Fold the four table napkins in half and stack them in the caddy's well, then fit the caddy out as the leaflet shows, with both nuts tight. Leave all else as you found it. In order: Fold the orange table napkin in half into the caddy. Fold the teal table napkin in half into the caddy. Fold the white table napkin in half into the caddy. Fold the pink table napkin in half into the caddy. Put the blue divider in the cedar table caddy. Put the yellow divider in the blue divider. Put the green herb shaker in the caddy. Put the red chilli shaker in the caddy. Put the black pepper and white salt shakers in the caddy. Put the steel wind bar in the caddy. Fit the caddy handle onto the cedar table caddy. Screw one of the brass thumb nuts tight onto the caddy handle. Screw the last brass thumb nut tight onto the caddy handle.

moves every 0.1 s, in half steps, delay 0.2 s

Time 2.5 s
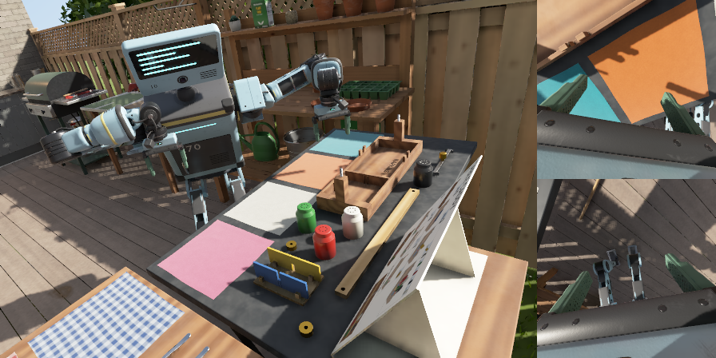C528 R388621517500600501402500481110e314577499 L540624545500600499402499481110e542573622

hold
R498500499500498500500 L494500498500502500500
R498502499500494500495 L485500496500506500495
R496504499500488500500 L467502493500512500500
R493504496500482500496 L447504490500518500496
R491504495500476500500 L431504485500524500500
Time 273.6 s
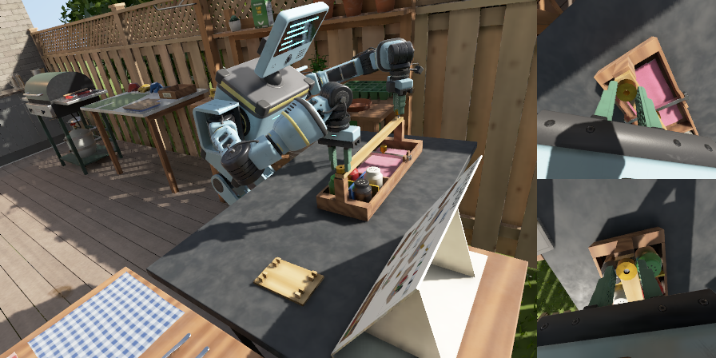C528 R534619466499600500422500563034e465596455 L607614558500600500511500401028e601578633

R500500500500500500497
hold
R500500500500500500497
hold
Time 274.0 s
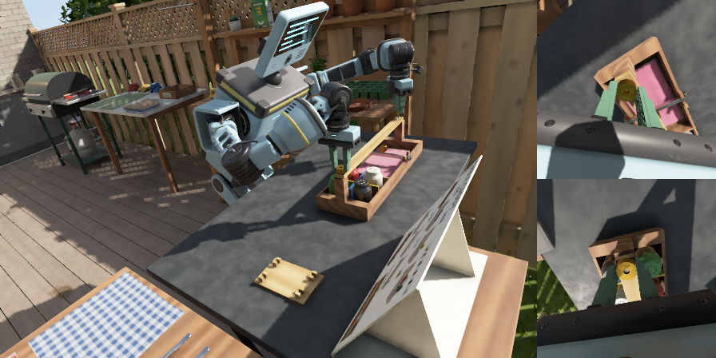C528 R534619466499600500422500563028e465596455 L607614558500600500511500401028e601578633

R500500500500500500497
R500500500500500500497
R500500500500500500497
R500500500500500500497
R500500500500500500497
R500500500500500500497
R500500500500500500497
R500500500500500500497
R500500500500500500515
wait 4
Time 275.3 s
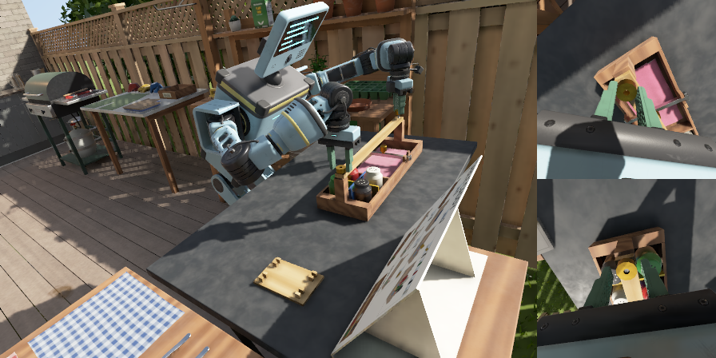C528 R534619466499600500422500563043e465596455 L607614558500600500511500401028e601578632

R500500500500488500500
R500500500500450500500
R500500500500416500500
R500500500500402500500
R500500500500400500500
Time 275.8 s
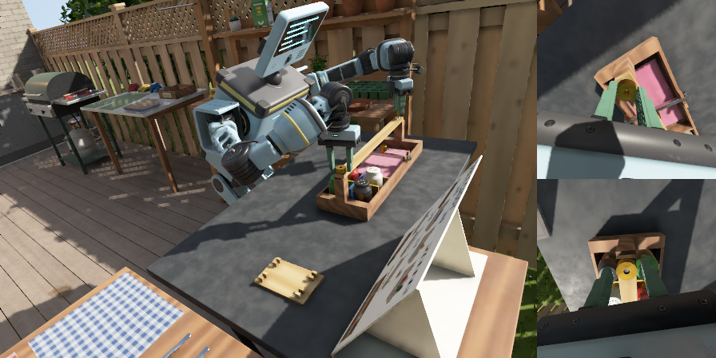C528 R534619466500600500409500542043e465596455 L607614558500600500511500401028e601578632

R500500500499398502500
R500500500499398502500
R500500500500400500500
R498500499500400500500
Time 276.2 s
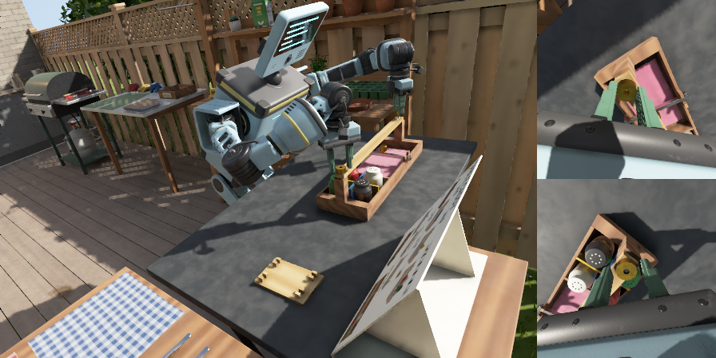C528 R534619466499600500408499461043e466596455 L607614558500600500511500401028e601578633

R498500499500398500500
R500500500500398500500
R500500500500398500500
R500500500499398502500
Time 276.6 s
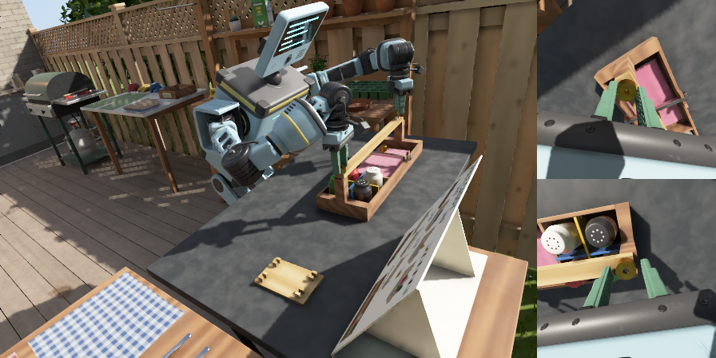C528 R534619466500600500459500409043e465597455 L607614558500600500511500401028e601578633

R500500500499400502500
R502500501500400500500
R502500501500400500500
R500500500500398500500
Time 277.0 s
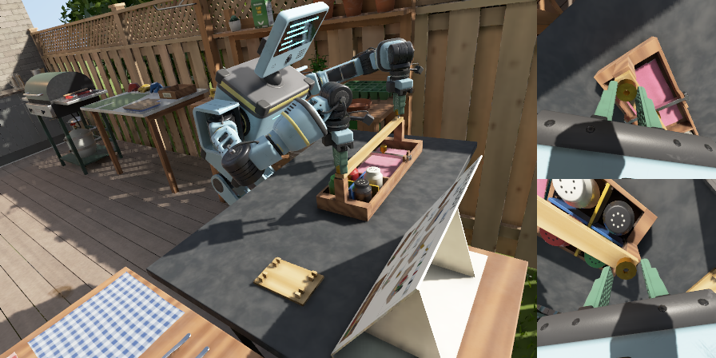C528 R534619466500600500523500403043e465596455 L607614558500600500511500401028e601578633

R500500500500418500500
R498500499500456500500
hold
R500500500
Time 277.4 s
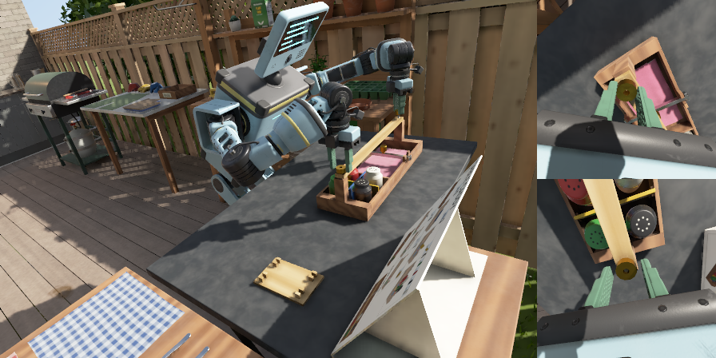C528 R534619466500600500578500437043e465597455 L607614558500600500511500401028e601578633

hold
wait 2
R500500500500500500497
R500500500500500500497
R500500500500500500497
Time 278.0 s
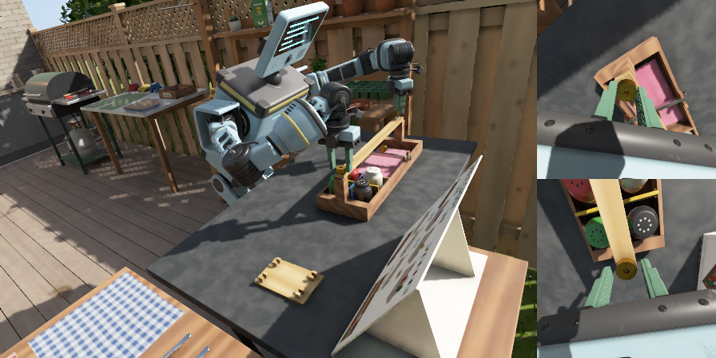C528 R534619466500600500578500438043e465597455 L607614558500600500511500401028e601578632

hold
R500500500500500500497
hold
R500500500500500500497
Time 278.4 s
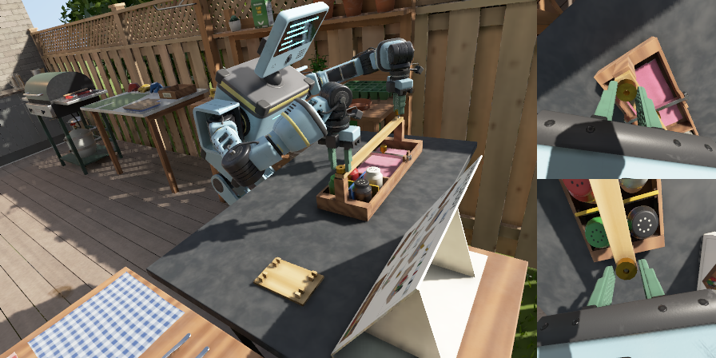C528 R534619466500600500578500438034e465597455 L607614558500600500511500401028e601578632

hold
R500500500500500500497
hold
R500500500500500500497
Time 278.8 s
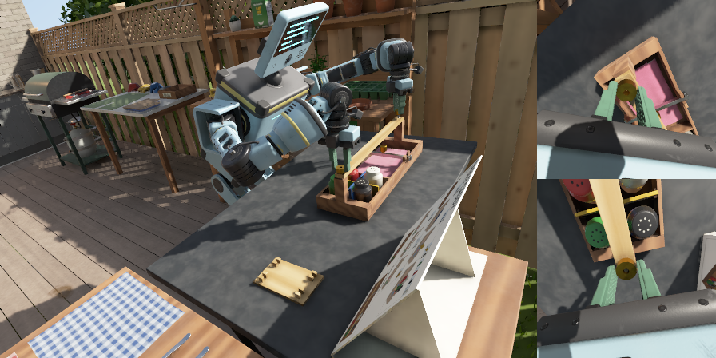C528 R534619466500600500578500438028e465597455 L607614558500600500511500401028e601578632

hold
R500500500500500500497
R500500500500500500497
R500500500500500500497
R500500500500500500497
R500500500500500500497
R500500500500500500497
R500500500500500500497
R500500500500500500497
R500500500500506500497
R500500500500518500497
R500500500500528500497
R500500500500532500497
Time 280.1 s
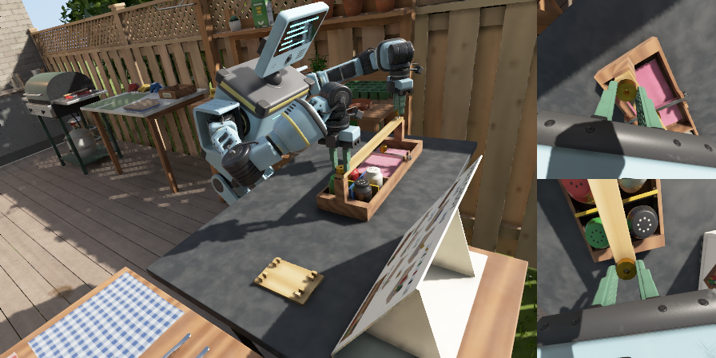C528 R534619466500600500574500433028e465597455 L607614558500600500511500401028e601578633

R500500500500532500497
R500500500500530500497
R500500500500530500497
R500500500500532500497
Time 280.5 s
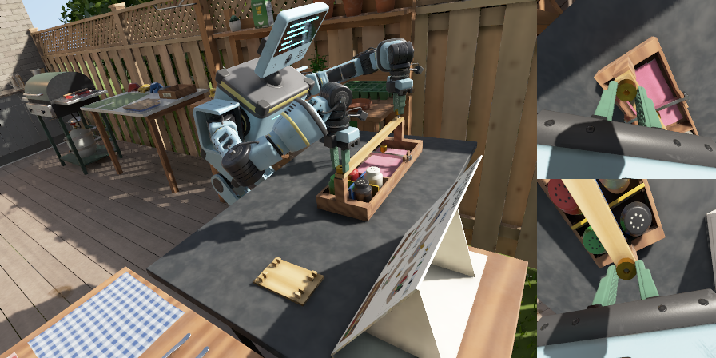C528 R534619466500600500559500419028e465597455 L607614558500600500511500401028e601578633

R500500500500532500497
R500500500500532500500
R500500500500530500500
R500500500500530500497
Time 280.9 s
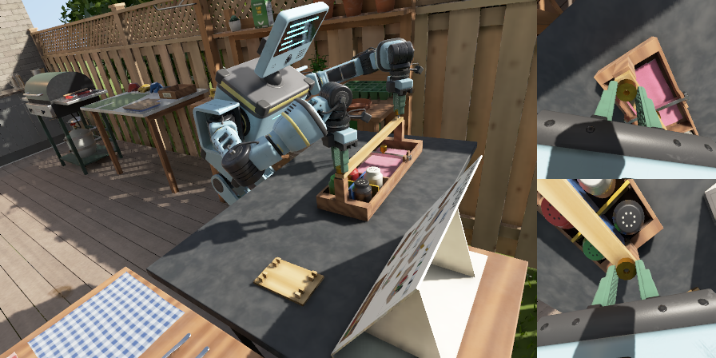C528 R534619466500600500536500407028e465597455 L607614558500600500511500401028e601578632

R500500500500530500497
R500500500500532500497
R500500500500532500500
R500500500498532499500
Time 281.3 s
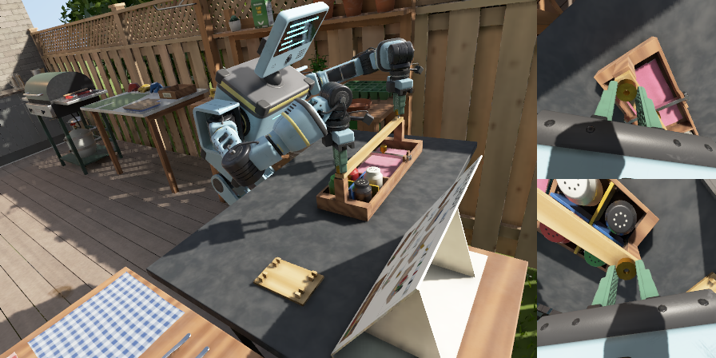C528 R534619466500600500517500401028e465597455 L607614558500600500511500401028e601578632

R500500500498530499500
R500500500500530500500
R500500500500524500500
R500500500500514500500
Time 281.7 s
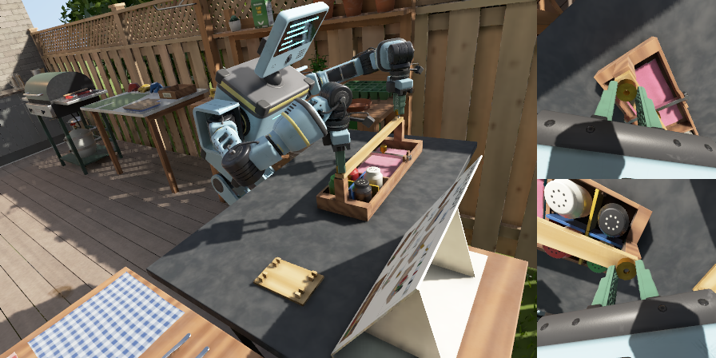C528 R534619466500600500491500400028e465597455 L607614558500600500511500401028e601578632

hold
hold
R500500500500502500500
R500500500500528500500
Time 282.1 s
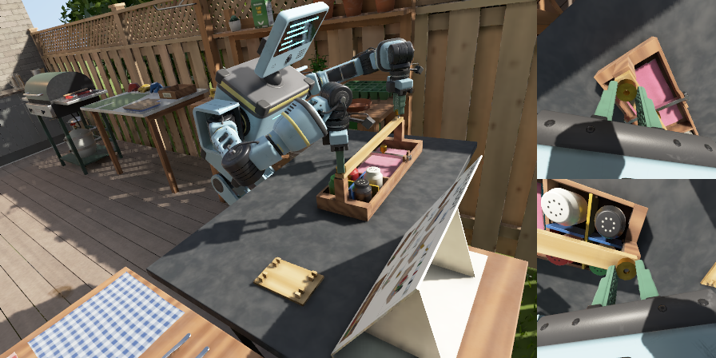C528 R534619466500600500485500401028e465597455 L607614558500600500511500401028e601578632

R500500500500556500500
R500500500500572500500
R500500500500576500500
R500500500500574500500
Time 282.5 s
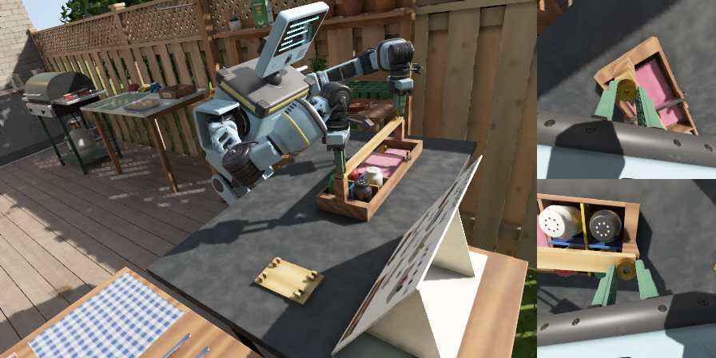C528 R534619466500600500458500409028e465597455 L607614558500600500511500401028e601578633

R500500500500574500500
R500500500500576500500
R500500500498576499500
R500500500498576499500
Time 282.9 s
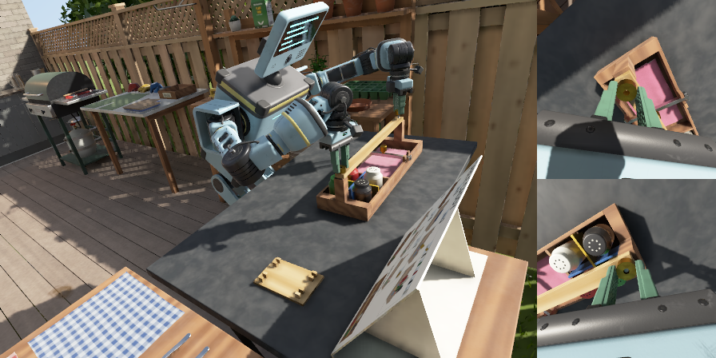C528 R534619466499600500413499451028e466596455 L607614558500600500511500401028e601578632

R500500500500574500500
R500500500501574498500
R500500500501576498500
R500500500500576500500
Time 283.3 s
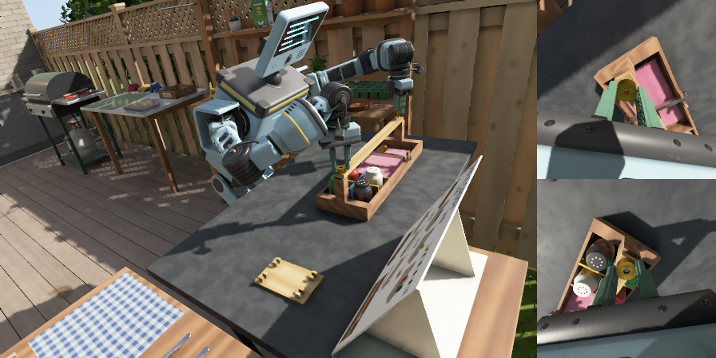C528 R534619466499600500400499497028e466596455 L607614558500600500511500401028e601578632

R500500500500576500500
R500500500500572500500
R500500500500548500500
hold
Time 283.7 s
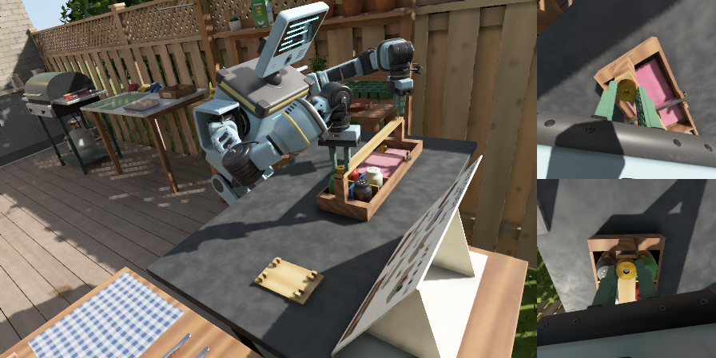C528 R534619466499600500417499556028e466597455 L607614558500600500511500401028e601578632

hold
hold
R500500500500500500515
hold
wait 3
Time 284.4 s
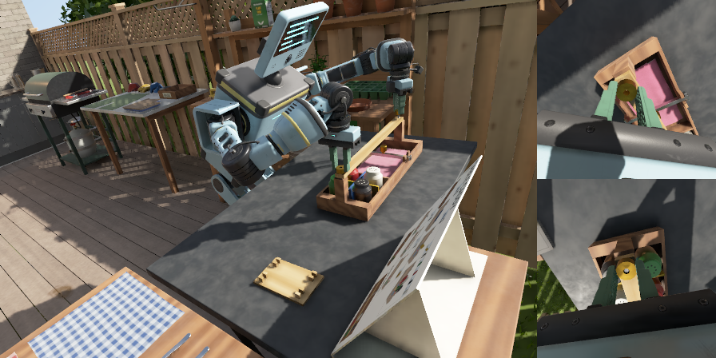C528 R534619466499600500422499563028e466597455 L607614558500600500511500401028e601578632

hold
hold
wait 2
R500500500500482500500
R500500500500442500500
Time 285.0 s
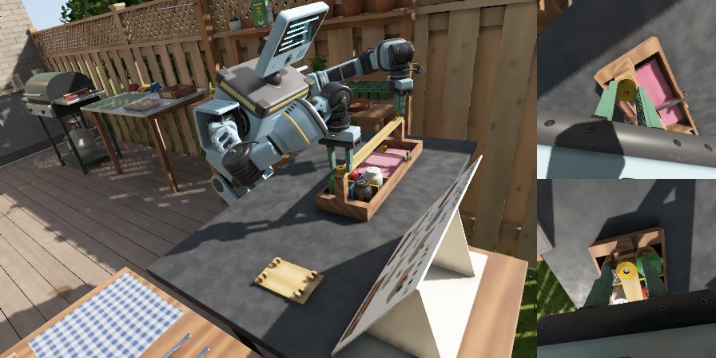C528 R534619466499600500422499563043e466597455 L607614558500600500511500401028e601578632

R500500500500412500500
R500500500500400500500
R498500499500398500500
R498500499500400500500
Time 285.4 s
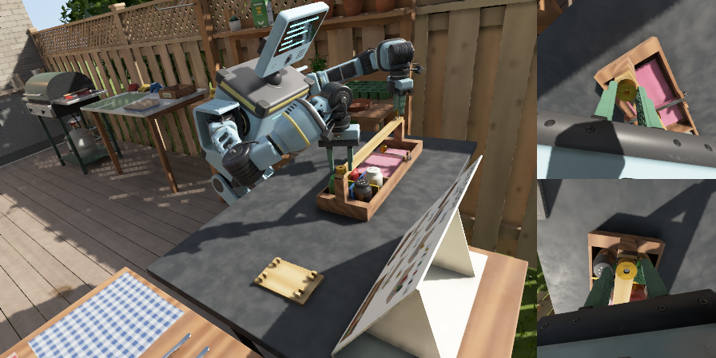C528 R534619466499600500402499522043e466597455 L607614558500600500511500401028e601578632

R500500500499400502500
R501500498499398502500
R502500501500398500500
R500500500500400500500
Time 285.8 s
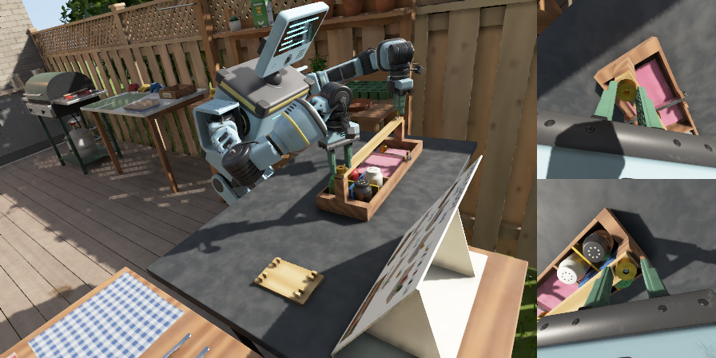C528 R534619466499600499414499449043e465597455 L607614558500600500511500401028e601578632

R500500500500400500500
R500500500500398500500
R500500500500400500500
R500500500500400500500
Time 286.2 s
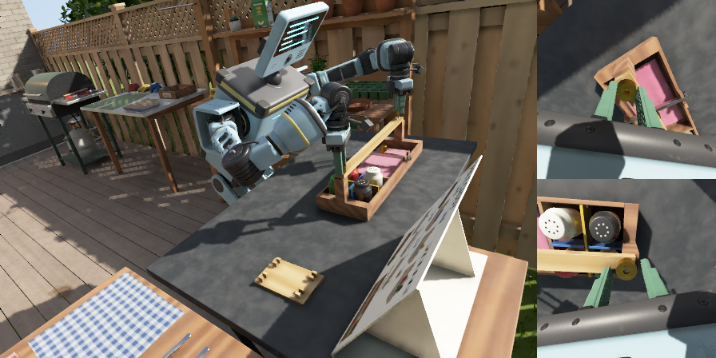C528 R534619466500600500472500404043e465597455 L607614558500600500511500401028e601578632

R500500500500398500500
R500500500500398500500
R501500498498400499500
R501500498498426499500
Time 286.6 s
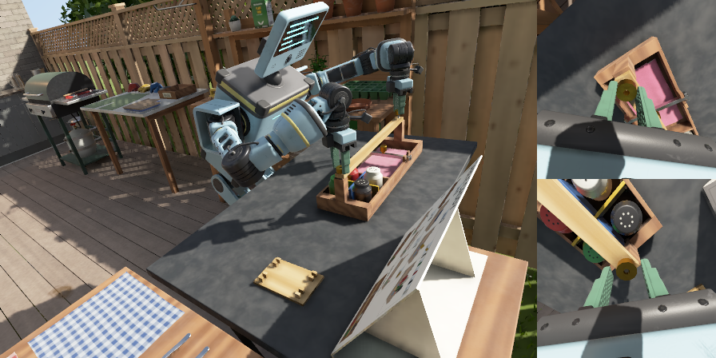C528 R534619466500600500544500410043e465597455 L607614558500600500511500401028e601578633

R500500500499466502500
hold
R499498502500498500500
hold
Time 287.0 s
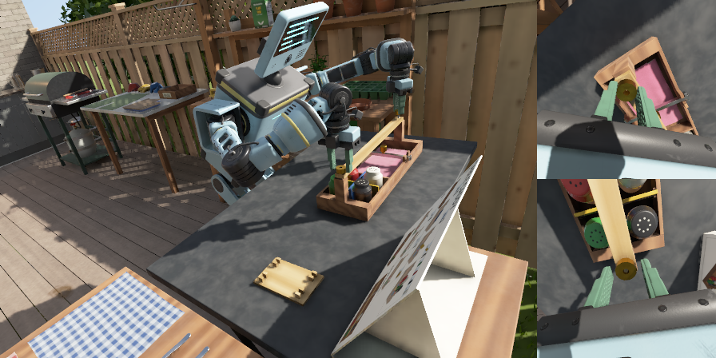C528 R534619466500600500578500437043e465597455 L607614558500600500511500401028e601578632

hold
R500500500500502500497
hold
R500500500500500500497
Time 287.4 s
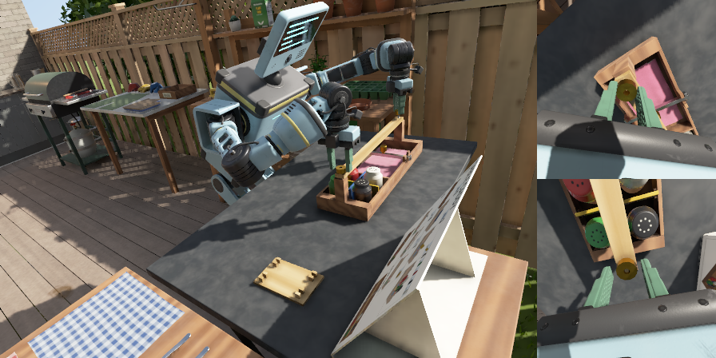C528 R534619466500600500578500438043e465597455 L607614558500600500511500401028e601578633

R500500500500500500497
R500500500500500500497
R500500500500500500497
R500500500500500500497
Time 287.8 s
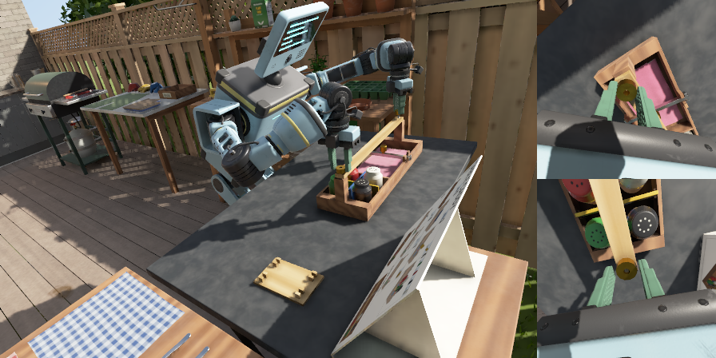C528 R534619466500600500578500437036e465597455 L607614558500600500511500401028e601578632

R500500500500500500497
R500500500500500500497
R500500500500500500497
R500500500500500500497
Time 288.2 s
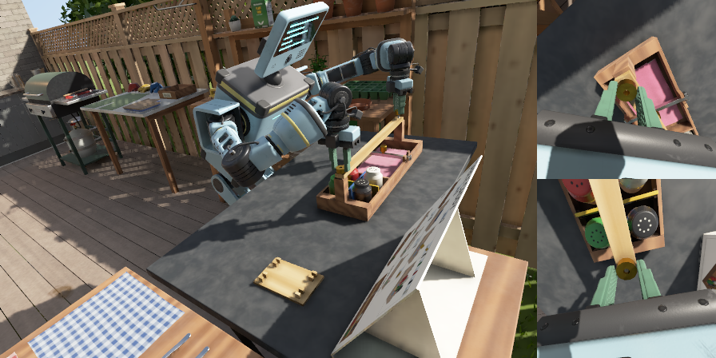C528 R534619466500600500578500437030e465597455 L607614558500600500511500401028e601578632

R500500500500500500497
hold
R500500500500500500497
R500500500500500500497
R500500500500500500497
R500500500500500500497
R500500500500500500497
R500500500500500500497
R500500500500500500497
R500500500500500500497
R500500500500500500497
R500500500500508500497
R500500500500536500497
R500500500500564500497
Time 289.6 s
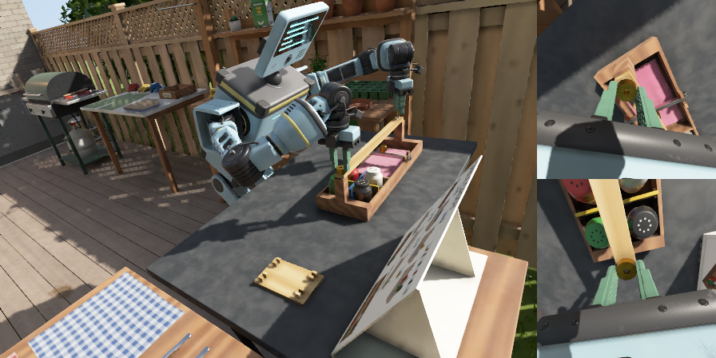C528 R534619466500600500576500436028e465597455 L607614558500600500511500401028e601578633

R500500500500578500497
R500500500500582500497
R500500500500582500497
R500500500500580500500
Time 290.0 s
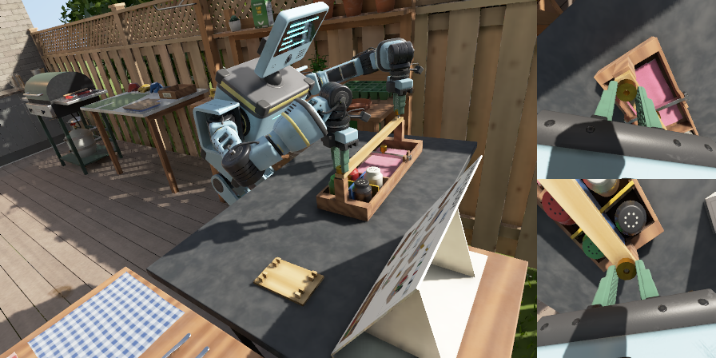C528 R534619466500600500533500406028e465597455 L607614558500600500511500401028e601578632

R500500500500580500500
R500500500500580500500
R500500500500580500500
R500500500498580499500
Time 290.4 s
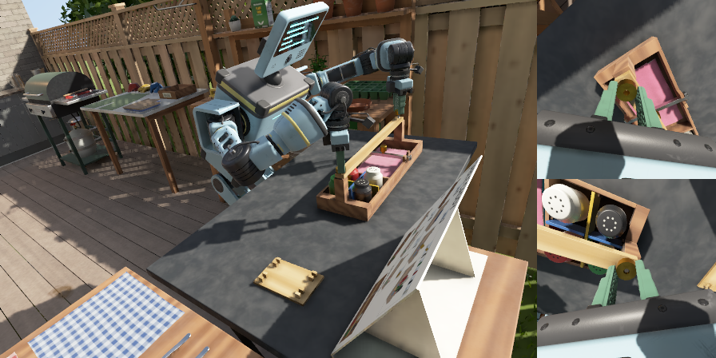C528 R534619466499600500475500403028e466597455 L607614558500600500511500401028e601578632

R500500500498582499500
R500500500500580500500
R500500500500580500500
R500500500501580498500
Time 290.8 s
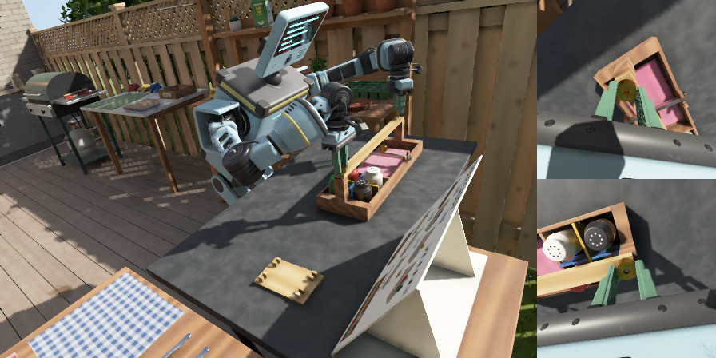C528 R534619466499600500425499434028e466596455 L607614558500600500511500401028e601578632

R500500500501582498500
R500500500500580500500
R500500500500580500500
R500500500500580500500
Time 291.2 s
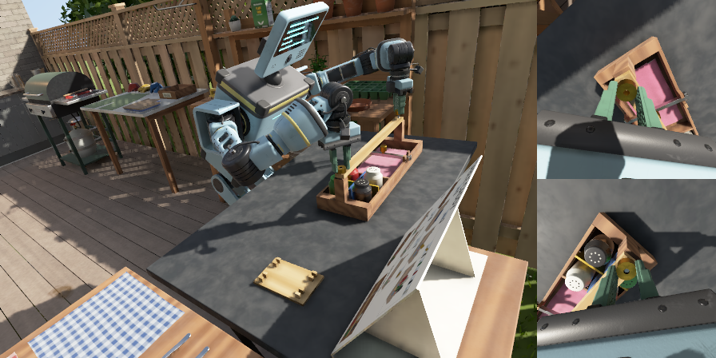C528 R534619466499600500401499488028e466597455 L607614558500600500511500401028e601578632

R500500500500580500500
R500500500500580500500
R500500500500574500500
R500500500500544500500
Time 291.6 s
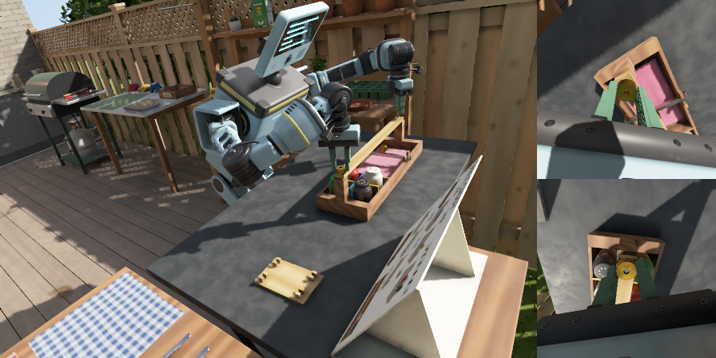C528 R534619466499600500411499546028e466596455 L607614558500600500511500401028e601578632

R500500500500516500500
hold
R500500500500500500497
R500500500500500500515
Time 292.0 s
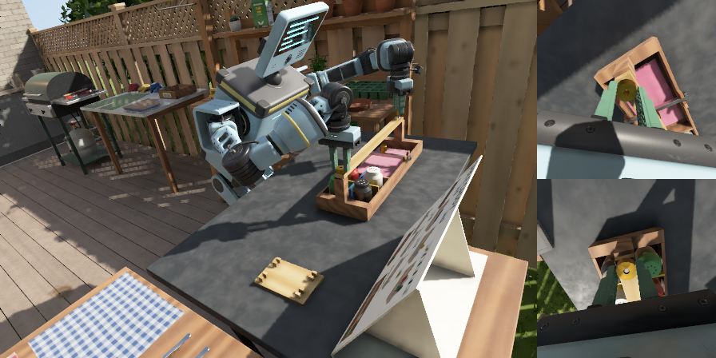C528 R534619466499600501422499563028e466597455 L607614558500600500511500401028e601578633

hold
hold
hold
hold
